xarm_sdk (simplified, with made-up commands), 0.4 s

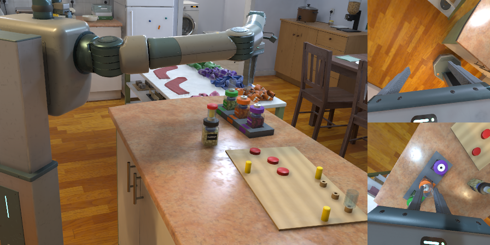R 671 -542 200, -1 0 -100, -97 25 1, 33. L 458 312 305, 0 0 -100, 0 -100 0, 128. Base. Camera -928 -935 668, 85 36 -39, 41 -91 5
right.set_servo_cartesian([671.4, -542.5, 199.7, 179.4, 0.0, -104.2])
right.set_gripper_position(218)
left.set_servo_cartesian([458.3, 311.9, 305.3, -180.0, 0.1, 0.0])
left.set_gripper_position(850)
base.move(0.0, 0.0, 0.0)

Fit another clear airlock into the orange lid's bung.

right.set_servo_cartesian([687.4, -526.3, 189.0, 179.7, 0.1, -104.2])
right.set_gripper_position(2)
left.set_servo_cartesian([457.8, 311.7, 305.6, -180.0, 0.1, 0.1])
